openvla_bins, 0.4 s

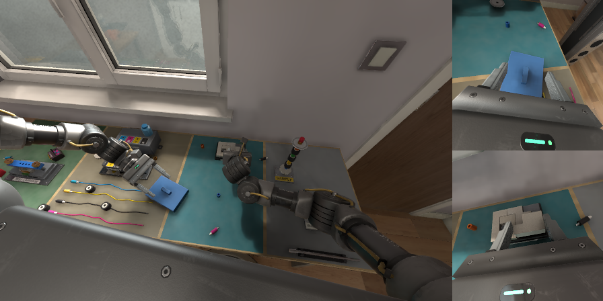R 51 2 767, 8 -30 95, 100 8 -6, 63. L -257 134 654, 73 65 23, -46 71 -54, 78. Base. Head 12 53. Camera 677, 0 -60 -80

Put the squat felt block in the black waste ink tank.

128 133 133 128 128 128 122 128 128 128 128 128 128 180 128 128 128 128 128
